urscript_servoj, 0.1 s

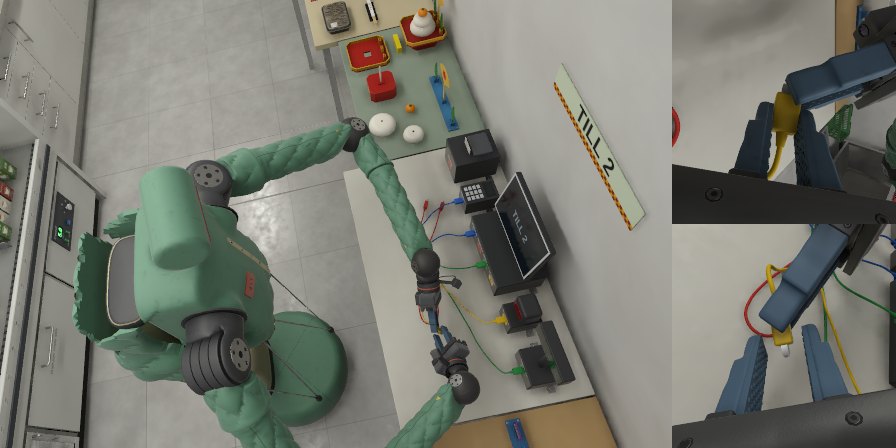R joints 16 45 -26 109 -80 70 -112, 646 -194 942, -4 86 -51, 68 39 62, 29. L joints 64 29 -91 107 -95 34 45, 634 -168 944, -6 -78 -62, -35 -57 75, 18. Torso joints 813. Base. Camera 479 -550 2468, -5 47 -88, 97 -17 -15
servoj([0.2785, 0.7820, -0.4562, 1.9023, -1.3934, 1.2280, -1.9483]) # right
rq_move(189) # right
servoj([1.1223, 0.5147, -1.5907, 1.8662, -1.6598, 0.6016, 0.7902]) # left
rq_move(214) # left
set_torso([0.813])
set_base([0.000, 0.000, 0.0000])

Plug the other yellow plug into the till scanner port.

servoj([0.2772, 0.7913, -0.4479, 1.9047, -1.3831, 1.2327, -1.9501]) # right
rq_move(255) # left
set_base([0.000, 0.000, 0.0002])
